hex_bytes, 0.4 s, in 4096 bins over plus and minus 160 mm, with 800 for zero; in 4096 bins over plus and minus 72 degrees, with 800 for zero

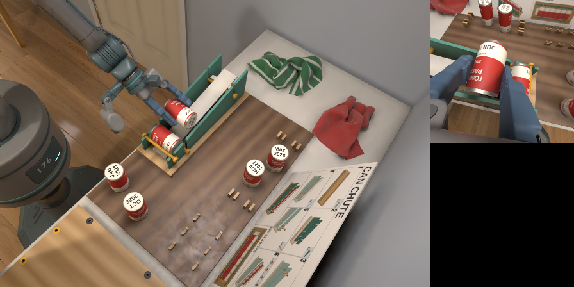R -84 752 524, 65 69 -32, -60 21 -77, 53. Base. Camera 885, 4 86 51, 100 -5 0

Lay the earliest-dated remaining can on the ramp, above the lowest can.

6D38119287EB8077FD845800800800
